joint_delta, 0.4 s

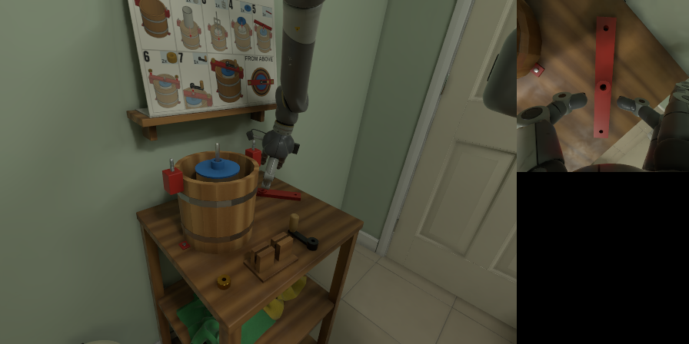R joints -24 78 -32 86 70 43 -27, 668 44 54, 13 15 -98, 76 -65 1, 47, tips 0 -38 161, 30 121 160, 0 33 160, -30 122 160. Torso joints 896. Base. Camera 56 491 438, 75 -51 -42, -54 -84 5

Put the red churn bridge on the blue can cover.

R478517484481483494546499t500501498i500503497m500501500r500504496 B500500500
